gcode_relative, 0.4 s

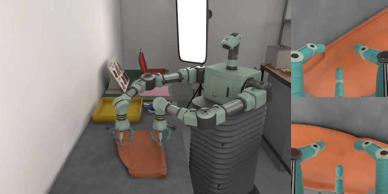R 642 -250 762, 0 0 -100, -62 -79 0, 66, tips 0 -41 147, 35 21 146, -35 20 147. L 465 -119 761, -1 1 -100, 61 79 0, 66, tips 0 41 147, 35 -20 146, -35 -21 147. Base. Camera 1258 878 1542, -53 -76 -37, -82 58 -2

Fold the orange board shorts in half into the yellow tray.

T1 G91 G1 X0.3 Y0.6 Z-27.8 A0.0 B0.0 C0.0 S65.9
T2 G91 G1 X0.5 Y-1.8 Z-27.7 A-0.2 B-0.5 C0.5 S65.9
